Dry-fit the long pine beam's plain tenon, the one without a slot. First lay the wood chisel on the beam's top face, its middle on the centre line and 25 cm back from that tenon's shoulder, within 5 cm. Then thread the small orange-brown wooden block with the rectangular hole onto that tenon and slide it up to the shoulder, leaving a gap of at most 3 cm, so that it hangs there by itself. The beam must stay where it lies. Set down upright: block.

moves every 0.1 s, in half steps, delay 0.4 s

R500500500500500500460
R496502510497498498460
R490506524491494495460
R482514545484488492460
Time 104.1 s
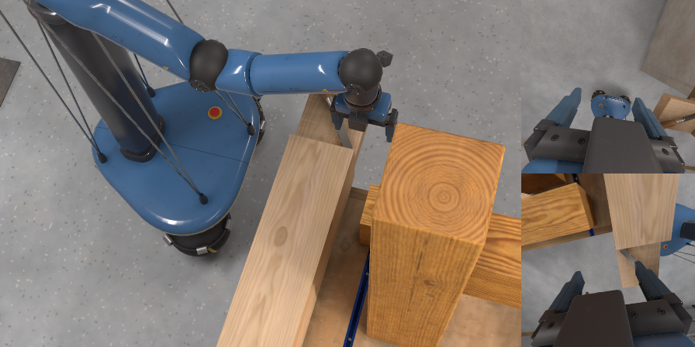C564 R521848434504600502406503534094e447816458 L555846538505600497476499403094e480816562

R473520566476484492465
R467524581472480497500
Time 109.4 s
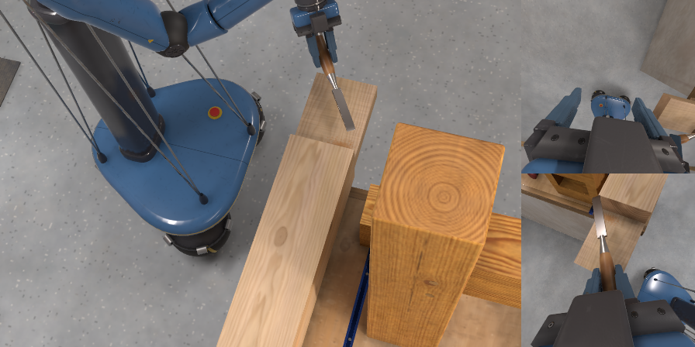C564 R503862483515583446404500474027e421840494 L555846538505600497476499403094e480816562

R477498401500518500500
R476498398499520502500
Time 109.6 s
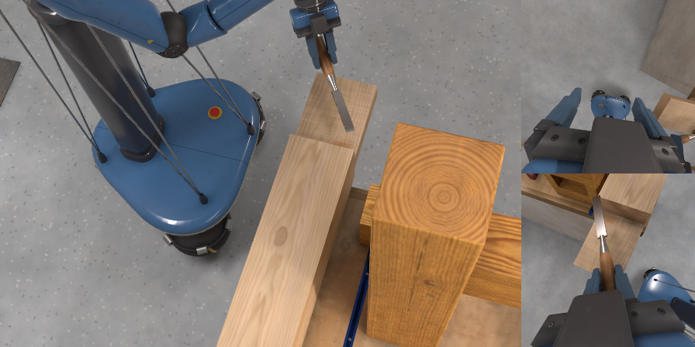C564 R502862479513583446403500477027e421840492 L555846538505600497476498403094e480816562

R476498398497520501500
R478496399498520499500
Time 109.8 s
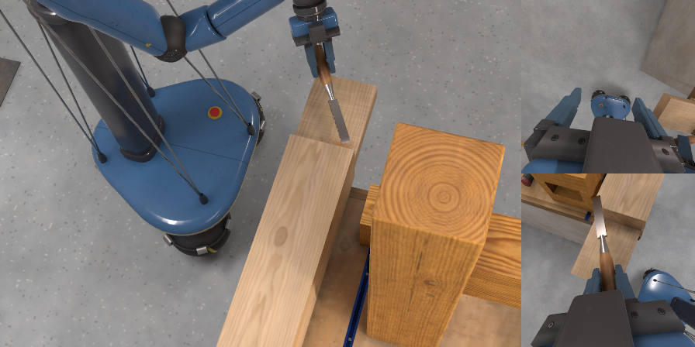C564 R500862472511583445402500481027e420841488 L555846538505600497476498403094e480816562

R476496398498520499500
R476496398498520499500
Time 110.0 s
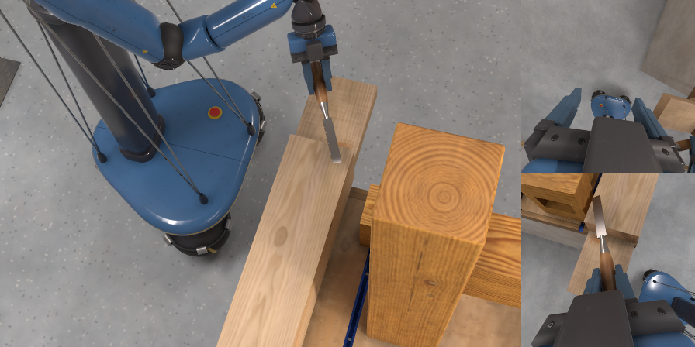C564 R498862461507583445401500488027e419842484 L555846538505600497476499403094e480816562

R475498400500520500500
R476498398500520500500
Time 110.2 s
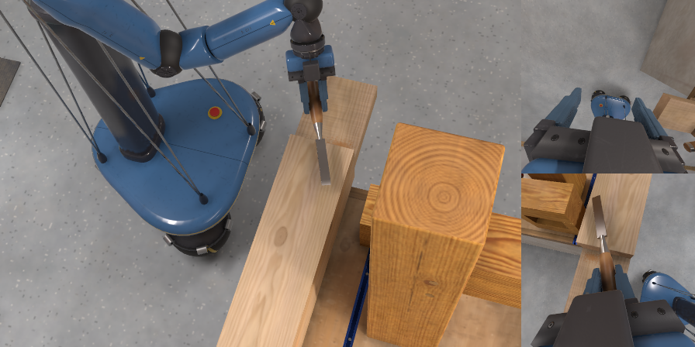C564 R495862449502583444400500496027e419842480 L555846538505600497476499403094e480816562

R478498399498520499500
R477498401498520499500
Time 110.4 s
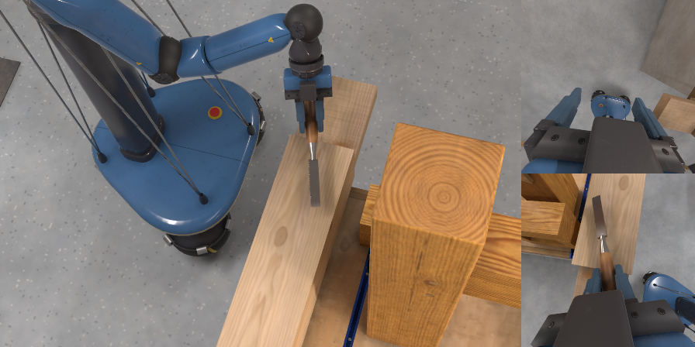C564 R492862438498583444400500504027e419842476 L555846538505600497476498403094e480816562

R477496401500518500500
R479500405500518500500
